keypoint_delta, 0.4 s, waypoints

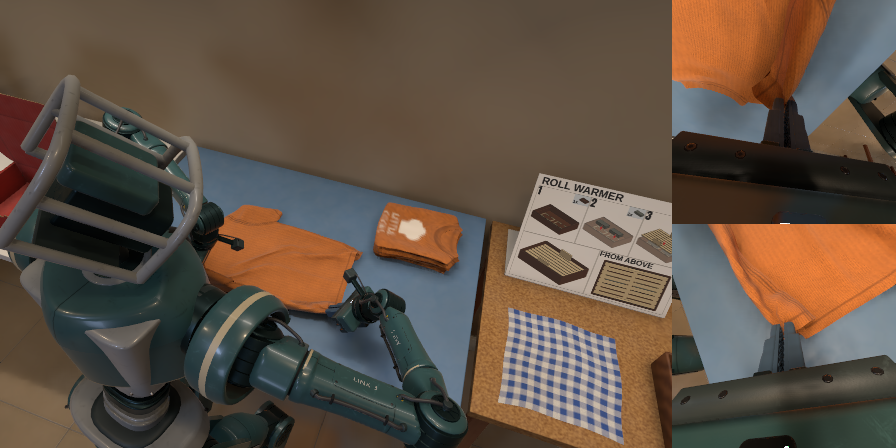R 29 964 605, -55 74 39, 59 1 81, 3. L -324 924 703, -30 95 7, -20 1 -98, 3. Base. Camera 1808, 3 73 68, 100 -4 0

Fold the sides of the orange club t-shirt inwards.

R505499514499500496493500490 L502497533515505511518505501 B500500500
